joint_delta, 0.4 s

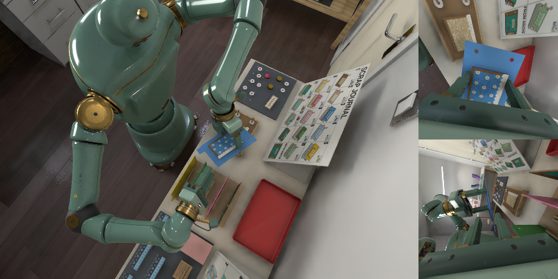R joints 71 65 -49 98 -53 80 151, 516 -210 202, -2 98 -21, 39 -19 -90, 30. L joints 137 7 -106 100 -104 75 -43, 520 -64 180, 37 -18 -91, 83 -38 41, 75. Torso joints 186. Base. Camera 577 -314 920, -16 27 -95, 87 50 0

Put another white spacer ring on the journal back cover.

R535530511405438674295500 L464536462492554558509492 B500500500
